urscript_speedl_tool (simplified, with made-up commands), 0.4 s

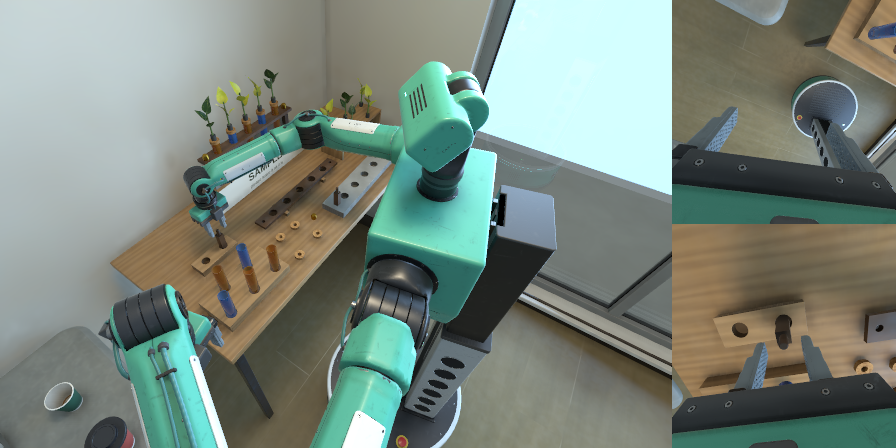R -396 883 761, 0 100 0, 57 0 82, 42. L -241 630 210, 0 100 0, 35 0 94, 110. Base. Camera 1852, 0 75 66, 100 0 0

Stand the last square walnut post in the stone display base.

right: speedl(in_tool([0.001, -0.003, 0.026, 0.00, 0.00, 0.00]), a=5)
right: rq_move(158)
left: speedl(in_tool([0.000, 0.000, 0.000, 0.00, 0.00, 0.00]), a=5)
left: rq_move(0)
set_base([0.000, 0.000, 0.000])
